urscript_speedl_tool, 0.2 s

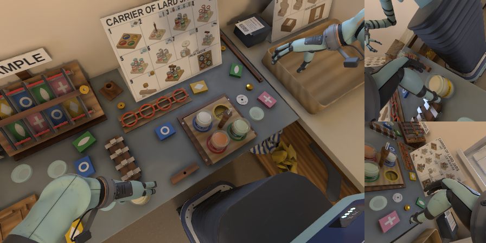R 357 446 405, 0 100 0, -91 0 41, 68, tips 12 -1 105, 18 79 106, 3 79 105. L -93 556 30, 0 100 0, -96 0 -27, 76, tips 13 5 104, 18 -83 105, 3 -84 105. Base. Camera 656, 5 91 41, 100 -6 0

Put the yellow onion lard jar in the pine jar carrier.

speedl(in_tool([0.000, 0.000, 0.000, 0.00, 0.00, 0.00]), a=5) # right
rq_move(40) # right
set_thumb([0.000, 0.000, 0.000]) # right
set_index([0.000, 0.000, 0.000]) # right
set_middle([0.000, 0.000, 0.000]) # right
speedl(in_tool([0.001, 0.003, 0.011, 0.00, -0.03, 0.00]), a=5) # left
rq_move(15) # left
set_thumb([0.000, 0.000, 0.000]) # left
set_index([0.000, 0.000, 0.000]) # left
set_middle([0.000, 0.000, 0.000]) # left
set_base([0.000, 0.000, 0.00])
